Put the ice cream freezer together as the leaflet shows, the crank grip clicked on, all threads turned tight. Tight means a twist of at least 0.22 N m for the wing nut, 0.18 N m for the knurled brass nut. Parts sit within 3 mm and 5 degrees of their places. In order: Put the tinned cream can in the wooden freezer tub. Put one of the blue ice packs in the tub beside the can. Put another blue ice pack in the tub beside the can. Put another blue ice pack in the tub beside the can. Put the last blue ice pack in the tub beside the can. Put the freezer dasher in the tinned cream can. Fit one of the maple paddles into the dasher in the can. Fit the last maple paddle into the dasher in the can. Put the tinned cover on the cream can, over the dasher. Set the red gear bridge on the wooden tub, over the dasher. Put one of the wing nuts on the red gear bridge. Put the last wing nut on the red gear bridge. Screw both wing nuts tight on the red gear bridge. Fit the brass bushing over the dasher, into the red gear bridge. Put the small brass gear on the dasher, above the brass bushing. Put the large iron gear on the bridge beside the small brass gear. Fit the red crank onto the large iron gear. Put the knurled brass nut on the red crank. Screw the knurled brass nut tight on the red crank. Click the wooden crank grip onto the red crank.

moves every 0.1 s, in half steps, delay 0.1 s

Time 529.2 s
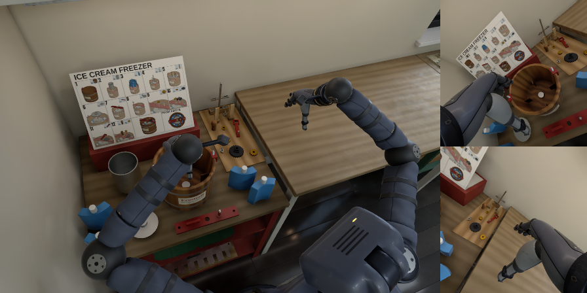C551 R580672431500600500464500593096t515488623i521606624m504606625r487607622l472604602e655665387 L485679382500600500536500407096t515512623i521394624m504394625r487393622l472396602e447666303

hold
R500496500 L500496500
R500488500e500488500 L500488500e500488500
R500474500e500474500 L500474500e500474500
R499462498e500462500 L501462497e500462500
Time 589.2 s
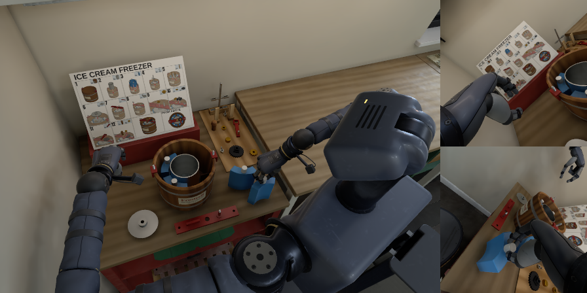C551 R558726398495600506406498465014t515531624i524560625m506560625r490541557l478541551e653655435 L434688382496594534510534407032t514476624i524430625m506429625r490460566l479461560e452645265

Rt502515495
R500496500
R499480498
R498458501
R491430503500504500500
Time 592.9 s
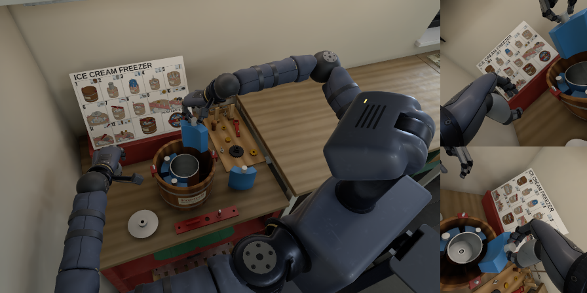C551 R490676424501600507411498546014t515531624i524560625m506560625r490543556l478542551e589623435 L434688382496594534510534407032t514476624i524430625m506429625r490460566l479461560e452645265

Rt503515495m500495498
R500506500500502500500
R500520500500506500500
R500530500498508501500
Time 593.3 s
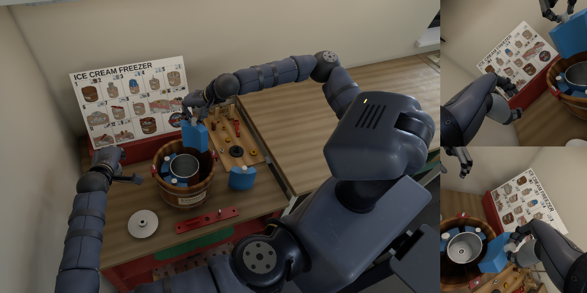C551 R490676424501600507411498546014t515531624i524560626m506560625r490543556l478542551e589624435 L434688382496594534510534407032t514476624i524430625m506429625r490460566l479461560e452645265

R500534500498508501500i497490497
R500540500498508501500e494514500
R499550498e492522501
R501564497e494528502
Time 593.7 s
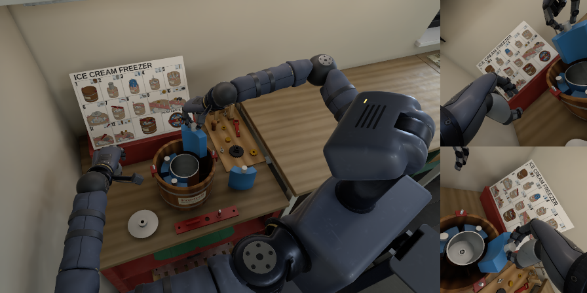C551 R490684424501600506414498551014t515531624i524561626m506560625r490543556l478542551e587627435 L434688382496594534510534407032t514476624i524430625m506429625r490460566l479461560e452645265

R501574497
R501580497
R499580496
R499580496
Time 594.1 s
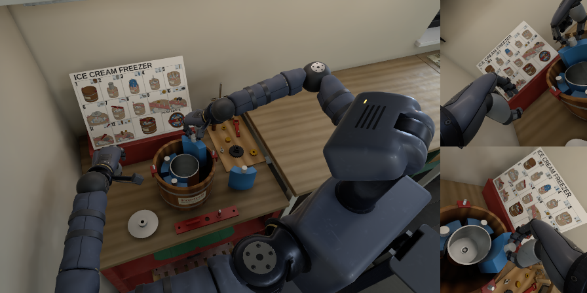C551 R490700423502600505414499552014t515531624i523561626m506560625r490543556l478542551e585635435 L434688382496594534510534407032t514476624i524430625m506429625r490460566l479461560e452646265

R499576496
R499564498
R501544497
R501526497
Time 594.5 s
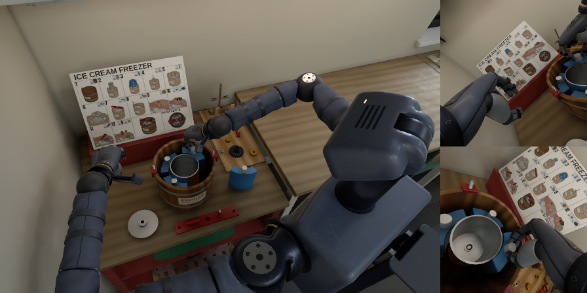C551 R490717423502600505414499552014t515531624i523561626m506560625r490543556l478542551e583644434 L434688382496594534510534407032t514476624i524430625m506429625r490460566l479461560e452646265

R502518499
R502514499t501514496
hold
hold
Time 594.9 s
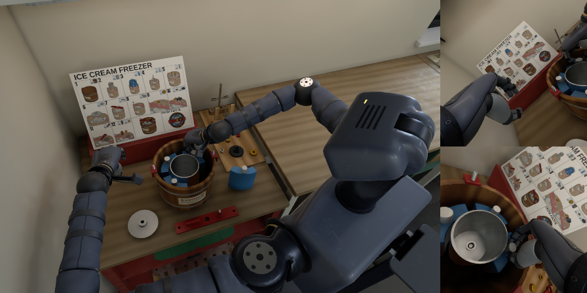C551 R490722423501600505414498552014t515531624i523560626m506560625r490543556l478542551e582647434 L434688382496594534510534407032t514476624i524430625m506429625r490460566l479461560e452646265

hold
R498504501t502512497i499493498m500497499
Rt501504499i500498499m500499500
R500504500t500499500i500501500m500501500
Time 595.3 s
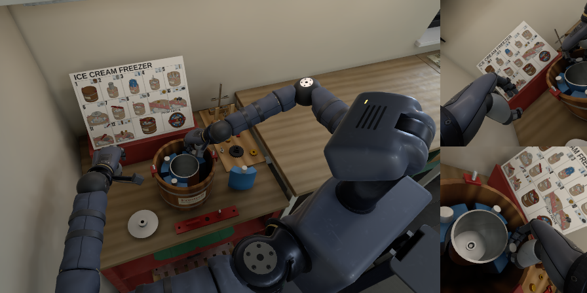C551 R490722423501600506415498552014t514531624i523560626m506560624r490543556l478542551e582647434 L434688382496594534510534407032t514476624i524430625m506429625r490460566l479461560e452646265

Rt500498500i500503500m500502500
Rt501497500i500504500m500504500
Rt501497500i500505500m500504500
Rt501494500i500509500m500508500r500498504l500499501
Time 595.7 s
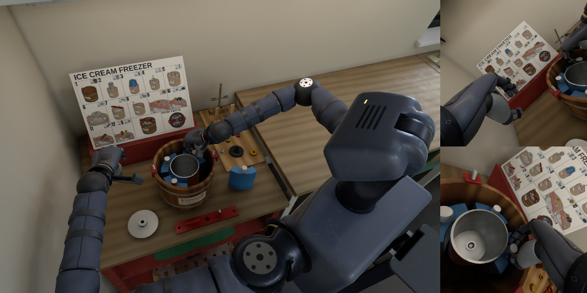C551 R490723423501600505414498552021t514527624i523563626m506563625r490543556l478542551e582648434 L434688382496594534510534407032t514476624i524430625m506429625r490460566l479461560e452646265

Rt501496500i500507500r500499503l501498505
Rr500498507l500499504
Rl500499503
Rr500500504l500500502
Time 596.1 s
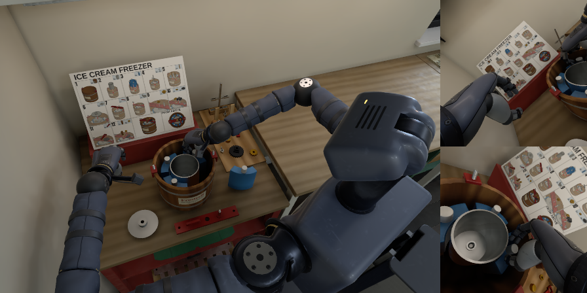C551 R490722423501600505414498552033t515523624i523570626m506571625r490541561l478540555e582648434 L434688382496594534510534407032t514476624i524430625m506429625r490460566l479461560e452646265

Rr500500502
Rr500500502l501500502
Rt500501500
R500498500r500500502l500500502
R500488500r500500501
R500478500
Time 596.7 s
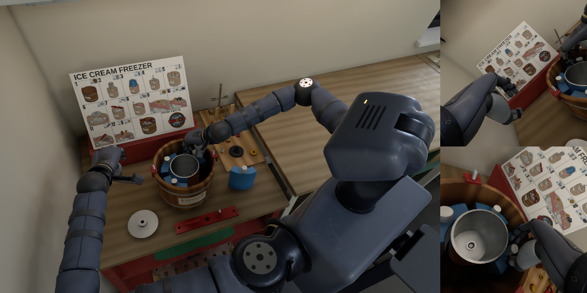C551 R490722423502600505414498552033t515523624i523571626m506571625r490540566l479540558e582648434 L434688382496594534510534407032t514476624i524430625m506429625r490460566l479461560e452646265

R502474499l501500501
R502476499
R500486500
hold
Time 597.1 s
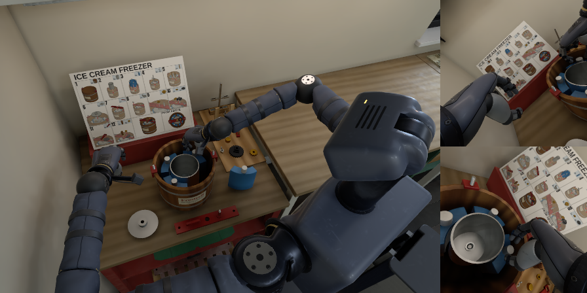C551 R490718423501600505414498552032t515524624i523571626m506571625r490540566l479540559e583645434 L434688382496594534510534407032t514476624i524430625m506429625r490460566l479461560e452646265

hold
R503508503t500502500i500498500m500498501
R507516508t500504499i500497499m500499500r500500499
R506522506t500501500i500498500m500498500r500499500
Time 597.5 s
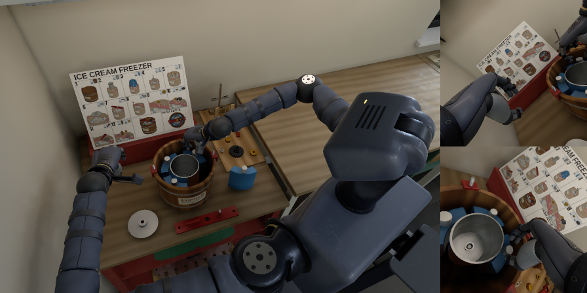C551 R490718423502600505414499552030t515524624i523570626m506570625r490540566l479540559e583645435 L434688382496594534510534407032t514476624i524430625m506429625r490460566l479461560e452646265

R503522503t500504499i500497499m500498499r500500499
Rt501509498i500495499m500496499r500500497l500500498
R501504502t501515496i499493498m500494498
Rt499496501i500502501m500501501r500500501l500499501
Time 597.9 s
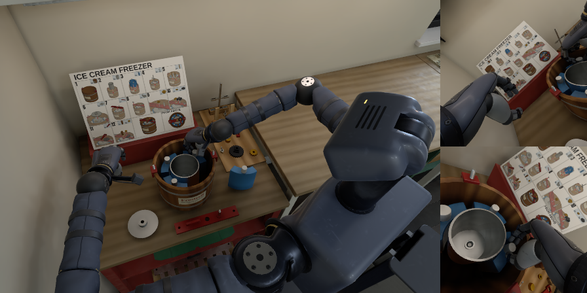C551 R491722424502600505414498552018t516532623i523564624m506565624r490540564l479540558e583647435 L434688382496594534510534407032t514476624i524430625m506429625r490460566l479461560e452646265

Rm500498501
Rt500498501i500502501m500501501l500500501
Rt501508498i500496499m500497499r500500499l500501498
R500502500t502516496i499492498m500495498r500500497l501500497
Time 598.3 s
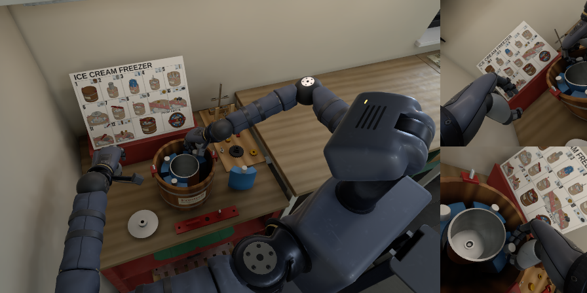C551 R491722424502600505414498552021t515529624i523566625m506564625r490540566l479539559e584647435 L434688382496594534510534407032t514476624i524430625m506429625r490460566l479461560e452646265

Rt501515496m500494498l501500497
Rt501509498m500497499r500500497
Rt501510498i500495499m500496499r500500497l500500498
Rt501511497l500500498
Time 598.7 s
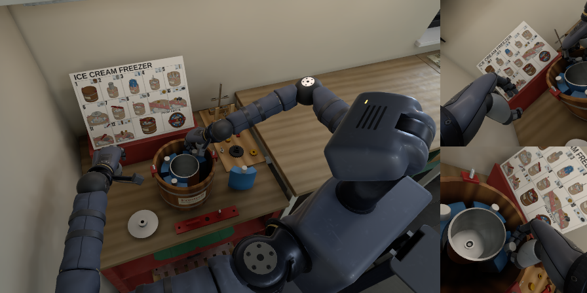C551 R491722424501600505414498552016t515533623i523564625m506562624r490540562l479539556e584647435 L434688382496594534510534407032t514476624i524430625m506429625r490460566l479461560e452646265

Rt501512497i500494499m500495499r500500497l500500498
Rt501513496l500501498
Ri499494498r500501497l500501498
Rt502513496l500501498
